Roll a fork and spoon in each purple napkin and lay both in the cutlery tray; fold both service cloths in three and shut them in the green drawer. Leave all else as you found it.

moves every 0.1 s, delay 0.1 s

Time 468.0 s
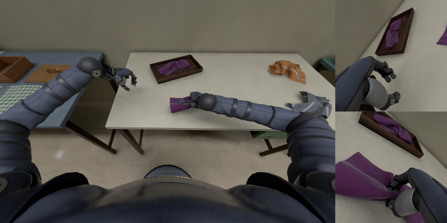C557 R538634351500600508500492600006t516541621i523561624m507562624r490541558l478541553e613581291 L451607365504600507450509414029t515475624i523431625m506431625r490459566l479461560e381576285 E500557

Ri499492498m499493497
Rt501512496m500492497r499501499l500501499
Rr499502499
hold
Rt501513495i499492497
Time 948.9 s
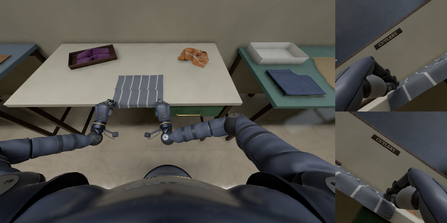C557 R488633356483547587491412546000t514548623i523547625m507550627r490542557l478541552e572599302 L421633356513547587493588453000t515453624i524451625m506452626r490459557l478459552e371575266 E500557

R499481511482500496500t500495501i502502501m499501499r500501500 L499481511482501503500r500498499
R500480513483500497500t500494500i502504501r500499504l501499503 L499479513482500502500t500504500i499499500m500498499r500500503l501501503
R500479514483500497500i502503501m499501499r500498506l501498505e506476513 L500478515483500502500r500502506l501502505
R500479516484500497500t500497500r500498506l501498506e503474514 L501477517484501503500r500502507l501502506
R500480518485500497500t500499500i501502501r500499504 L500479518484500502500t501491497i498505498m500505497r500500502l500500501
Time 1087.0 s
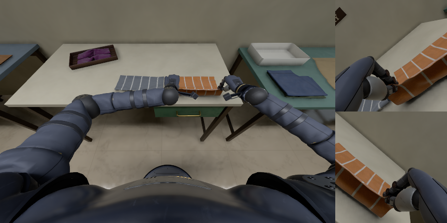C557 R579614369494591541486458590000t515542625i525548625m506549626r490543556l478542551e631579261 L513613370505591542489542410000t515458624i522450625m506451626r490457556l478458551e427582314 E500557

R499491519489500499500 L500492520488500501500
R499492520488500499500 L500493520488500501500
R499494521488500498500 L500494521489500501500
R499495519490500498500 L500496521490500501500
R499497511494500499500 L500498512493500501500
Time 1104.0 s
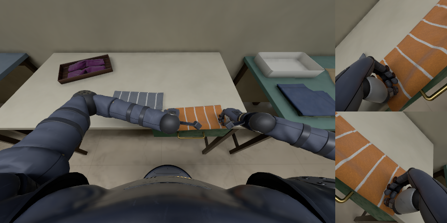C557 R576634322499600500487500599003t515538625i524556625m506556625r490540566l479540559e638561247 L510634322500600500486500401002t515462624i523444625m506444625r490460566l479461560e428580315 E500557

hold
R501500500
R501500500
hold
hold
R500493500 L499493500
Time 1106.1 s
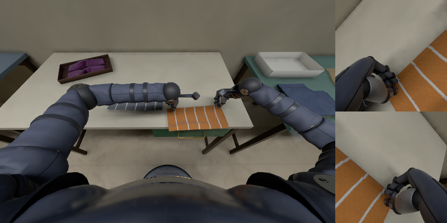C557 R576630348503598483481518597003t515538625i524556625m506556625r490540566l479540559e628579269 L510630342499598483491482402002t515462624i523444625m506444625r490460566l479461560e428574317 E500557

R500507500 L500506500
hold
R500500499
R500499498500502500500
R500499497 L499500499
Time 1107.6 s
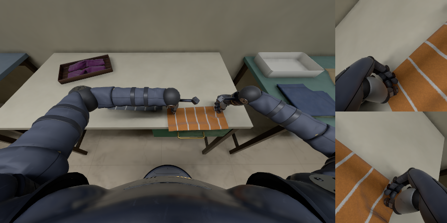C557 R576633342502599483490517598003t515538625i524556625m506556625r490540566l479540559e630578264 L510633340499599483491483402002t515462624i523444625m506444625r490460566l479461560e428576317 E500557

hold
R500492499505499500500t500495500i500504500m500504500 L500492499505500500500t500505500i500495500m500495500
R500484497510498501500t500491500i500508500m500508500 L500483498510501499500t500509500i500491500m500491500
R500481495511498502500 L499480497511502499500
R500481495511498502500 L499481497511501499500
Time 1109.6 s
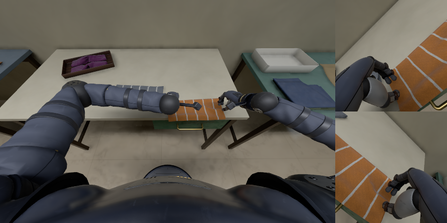C557 R576621340498600508484492598020t515529625i524564625m506564625r490540566l479540559e636567253 L510621339501600508488508401020t515471624i523435625m506436625r490460566l479461560e426571318 E500557

B456500500
B468500500
B482500499
hold
hold
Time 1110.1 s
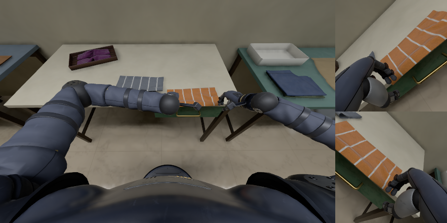C557 R576621341498600509484491598020t515529625i524564625m506564625r490540566l479540559e636567255 L510621340501600509488509401020t515471624i523435625m506436625r490460566l479461560e426571319 E500557

hold
hold
hold
hold
hold
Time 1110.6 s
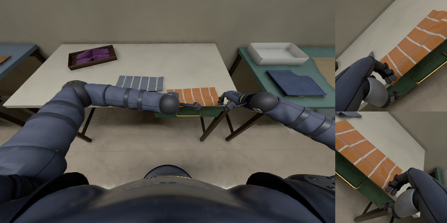C557 R576621340498600508484491598020t515529625i524564625m506564625r490540566l479540559e636567254 L510621339501600509488509401020t515471624i523435625m506436625r490460566l479461560e426571318 E500557

hold
R500506501508500501500t500492500i500508500m500508500 L500506502508500499500t500509500i500491500m500491500
R500511502516500502500t500485500i500515500m500515500 L501511503515500498500t500515500i500485500m500485500
R499513501518500503500 L502513502518500498500
R499512502518500504500 L502513503518500498500
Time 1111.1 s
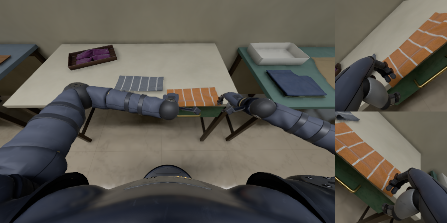C557 R576624341497598520485480597035t515522625i524572625m506572625r490540566l479540559e637566250 L510623341502598520488520403036t515478624i523427625m506427625r490460566l479461560e426573317 E500557

R499512503518500503500 L501513503518500498500e507512497
R498512503518500503500 L501512504518500498500e508511497
R498511503518500503500 L501511504518500498500e508513496
R499510503518500503500 L500510504518500498500e508514495
R500508504519500503500 L500510503518500498500e509515495
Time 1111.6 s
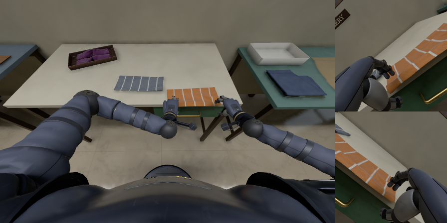C557 R575630344491585551487448584050t515514625i524579625m506579625r490540566l479540559e634576242 L511630344506585552490552415050t515486624i523420625m506421625r490460566l479461560e430580315 E500557

R500508504518500503500t500499500i500501500m500501500e470549467 L500509504518500498500t500501500i500499500m500499500e506519492
R501508503516500502500e465547469 L500508504516500498500e503522488
R501507503514501501500e468537478 L499507504513500498500e501521487
R501508504513501501500e480522493 L499507504512500498500e500521487
R500507506513500502500 L499507505513500498500e501521486
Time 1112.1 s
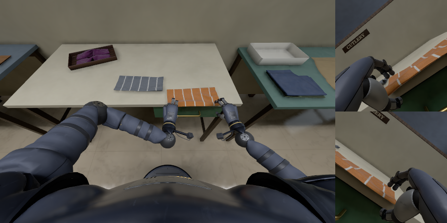C557 R576634347488565575490424564051t515514625i524580625m506580625r490540566l479540559e619600226 L511634347509565575492576435051t515486624i524420625m506420625r490460566l479461560e432591310 E500557

R499506506513499502500 L500507505514500499500e502520486
R499505505514500502500 L500506505514500499500e503519485
R500505504514500503500 L499506505513500498500e503518485
R500505505513499503500 L498506505513500498500e504517485
R500505506513500502500 L498505505514500498500e506516486
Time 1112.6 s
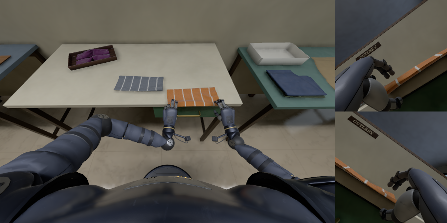C557 R576637350486543589494410543051t515513625i524580625m506580625r490540566l479540559e616604232 L511637350511543589495590457052t515486624i524420625m506420625r490460566l479461560e433602302 E500557

R500504506513500502500 L499504505513500498500e507515487
R500502503509500501500 L499502503508500499500e505509491
R500501501 L499501501503500500500
L500500500
hold
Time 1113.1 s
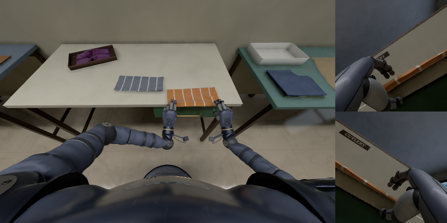C557 R576638352485526595496403525051t515513625i524580625m506580625r490540566l479540559e612609238 L511638352512526596497597474052t515486624i524420625m506420625r490460566l479461560e436608296 E500557

Rt500503500i500498500m500498500 Lt500497500i500503500m500502500
R501498501t500506499r500500499 L500499501i500501500m500501500
R500496503499500500500t500502500 L499497502t500488499i500505500m500505500r500500498l500499498
R500496503498500500500t500506499i500497500m500497499 L499496503t500499500i500500501m500500501r499500500l500499500
R500496503t501514498i499492500m500492499r500500498l500500498 L500496503t500491499i500506500m500505500r500500499l500500499
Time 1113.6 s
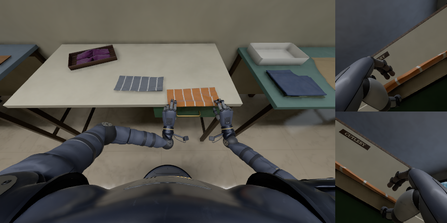C557 R576637353485527595496404527046t515517624i524578625m506578625r490540566l479540559e612609239 L511637353512526596497596474041t515479624i524423625m506423625r490460565l478461559e436607297 E500557

R500496503499500500500t500501500i500499500m500499500r500500501l500499500 L500496502t500504500i500501500m500501500r500500501l500500501
R500496504498500500500t499498501i500499500m500500501r500500501 L500496502t500500501i500503500m500503500
R500495502m500500501l500500501 L499495502t500500501m500501500
R500494500 L499495501t499500500l501500500
R500494500 L500495500m500501500
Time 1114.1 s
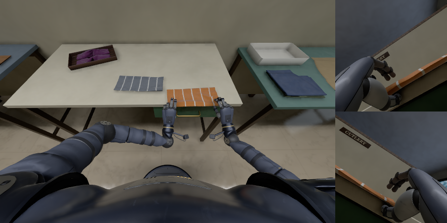C557 R576635354485529594496404529038t515521624i523574625m506574625r490540566l479539559e613608239 L510635354512526596497596474038t515479625i524426626m506426625r490460566l478461560e435606297 E500557

R500493500t500502500i500498500m500498500 L501495499t500499500i500502500m500503500
R500494500t500505499i500499500 L500496500t500496500i500503500m500502500
R500494500t500502500m500498500 L499497500t500499500
R499494502t500503500i500499500 L500497500t500496499i500503499m500502499
R500495503t501511498i500495499m500494498r500501498l501500498 L500497500t501489498i500507499m500506499r500500498l500500498
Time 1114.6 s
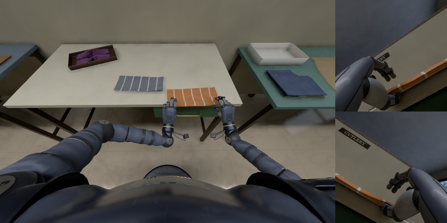C557 R576631355485529594496404529033t515524624i523573625m506572625r490540566l478539559e614607238 L510633354512526596497596474034t515477624i523429626m506428625r490460566l479461559e434606298 E500557

R500497504t500503500i500496500m500496500r500501500l501500500 L500498500t500497500i500503500m500504500r500499500l500501500
R500499504i500496500r500500501l500500501 L500498500t500494499i500504499m500503499r500500499l500500499
R500500504t500503500i500499500m500499500r500499500l500500501 Lt499503501i500499500m500500501r500500501l500500501
R500499504t500498500m500500501r500499500 L500499501t500497500i500502500m500502500
Ri500499500m500500501 Lt501491498i499505499m500505499r500500497l500500498
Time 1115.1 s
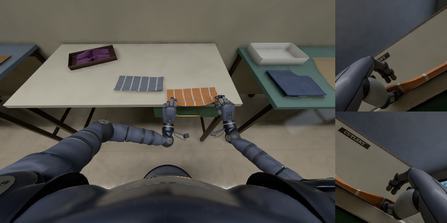C557 R576630357485529594496404529022t515530624i523568625m506567625r490540566l479539560e614607239 L511632354512526596497596474023t515471624i524434625m506432625r490460566l479461559e433605298 E500557

R500500501m500501500 Lt500503500i500499500m500500501r500500501l500500501
Lt500506501m500498501r500500501
Rm500500499 Li501496501
Lt500503501
hold
hold
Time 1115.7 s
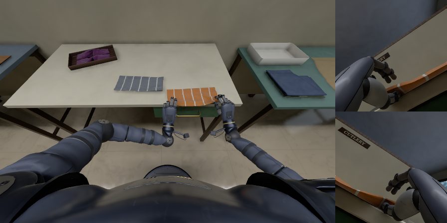C557 R576630357485529594496404529026t515526624i523567625m506567625r490540566l479539560e614607240 L511632354512526596497596474026t515474624i524433625m506433625r490460566l478461560e433605298 E500557

R500499502492500498500 L500499501496500501500t500498500i500502500m500502500
R499499504485500497500e504496489 L500499502492500501500t500495499m500502499l501500499
R499499504482500497500 L499498502490500501500t500498500m500501500l501500500
R499500504482500497500 L499498501490500501500
R499499503486500497500 L500499501492500501500
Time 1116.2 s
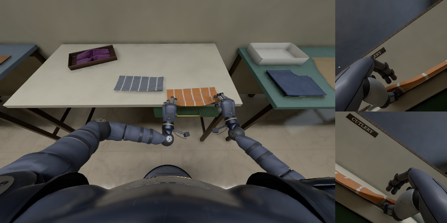C557 R576631359486550585493413550026t515526624i523567625m506567625r490540566l479539560e615606236 L511631355511538592495593462021t515471624i524435625m506434625r490460566l479461560e431604299 E500557

R499499502491500498500e490509493 L500500502494500501500
R499498502492500499500e507494505 L501500501495500500500
R499498503492499499500 L501499501496500500500
R498500504489499498500 L500499502494500501500e497495504
R499501504484500497500 L500499502491500501500
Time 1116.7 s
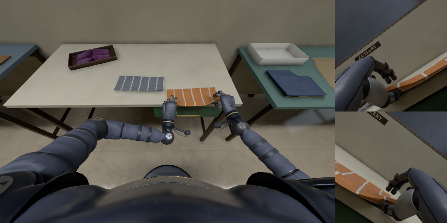C557 R575631360487565574489424565026t515526624i523567625m506567625r490540566l479539560e616605236 L511632356510548587494588452022t515472624i524435625m506434625r490460566l479461560e429603300 E500557

R501502504482501497500 L500499503490500501500
R501502504481501497500 L500499502491500501500
R500501503481500497500 L500499502491500501500
R500501503481500497500m500499500 L500499502490500501500t500498500i500501500m500502500
R499502504482500497500t500503500r500501500 L500499502491500501500t500496499m500502499l500500499e497493505
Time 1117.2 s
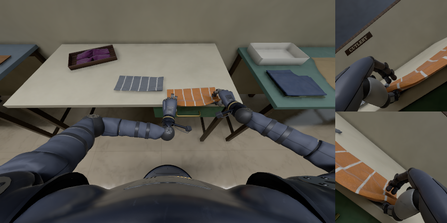C557 R575632361492587548486451586026t515526624i523567625m506567625r490540566l479539559e631582255 L511632357509563577493577437022t515472624i524435625m506434625r490460566l479461560e427600302 E500557

R499501504484500497500t501512497i500496499m500495498r500501498l500500498 L500499502492500501500t500499500m500501500l500500499
R499501501490500499500t502519495i499492498m500492497r500500497 L500500501494500501500t500499500m500501500
R499501498496500500500t502522492i499489497m500489496r500500497l501500497 L499501499t501491498i499504499m500505499r500500498l500500499
R500500497t499491503i501504502m500503503r500500499l501500500 L499501498t500496500i500504500m500505500r499500500l500500501
R500500497t498488505i501502502m500501503r500500503l500500502 L500502497t500497500m500504500r500500501l500500501
